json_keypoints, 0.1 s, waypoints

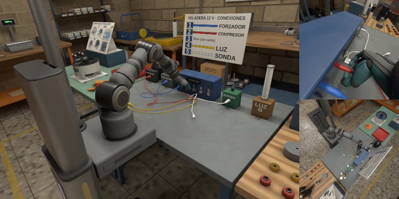R 629 118 42, 44 17 -88, -4 -98 -21, 13, tips 14 21 90, 14 57 92, 5 36 61. Base. Camera -266 -611 573, 56 69 -46, 74 -67 -9
{"arm": {"points": [576.4, 97.7, 147.7, 629.7, 134.1, 45.3, 628.4, 102.2, 38.5], "thumb": [13.9, 21.3, 90.3], "index": [14.4, 57.0, 91.5], "middle": [5.1, 36.2, 61.2]}, "base": [0.0, 0.0, 0.000]}

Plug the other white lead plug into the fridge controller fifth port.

{"arm": {"points": [562.2, 95.2, 168.4, 617.6, 126.4, 65.3, 613.0, 94.4, 58.5], "thumb": [13.8, 22.1, 90.5], "middle": [4.8, 36.3, 61.9]}, "base": [0.4, 0.0, 0.000]}
